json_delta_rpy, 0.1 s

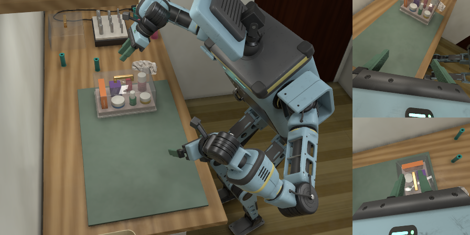R 513 -284 254, 61 -19 -77, -28 -96 1, 34. L 502 192 206, 5 -75 -66, -100 -5 -2, 110. Base. Camera 991 898 1155, -38 -61 -70, -87 49 4

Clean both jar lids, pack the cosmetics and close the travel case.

{"right": {"position": {"x": -0.1, "y": 1.0, "z": 1.4}}}
